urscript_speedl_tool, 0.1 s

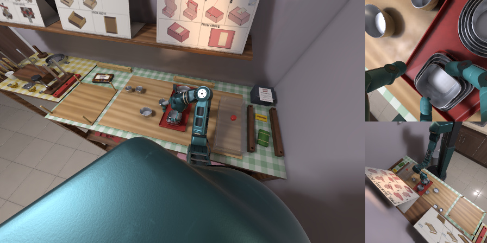R -65 570 403, -42 91 7, 89 42 -17, 61, tips 0 -40 153, 33 19 152, -33 19 152. Base. Head 49 59. Camera 651, 0 85 52, 100 0 0

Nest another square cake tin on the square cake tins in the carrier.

speedl(in_tool([0.000, -0.010, -0.020, 0.00, 0.00, 0.00]), a=5)
rq_move(115)
set_thumb([0.000, -0.049, 0.000])
set_index([0.062, 0.041, 0.007])
set_middle([-0.074, 0.042, 0.007])
set_base([0.000, 0.000, 0.00])
set_head([0.00, 0.00])
